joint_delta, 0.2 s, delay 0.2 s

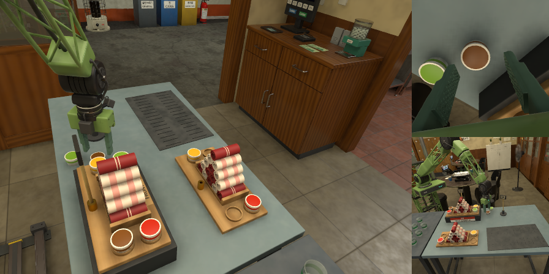R joints -12 56 91 0 33 5, 926 180 56, -1 0 -100, 12 -99 0, 62. Torso joints 736. Base. Camera 385 -221 595, 79 11 -60, 21 -97 9

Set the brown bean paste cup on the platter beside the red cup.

R497507498503493501500 B500500500
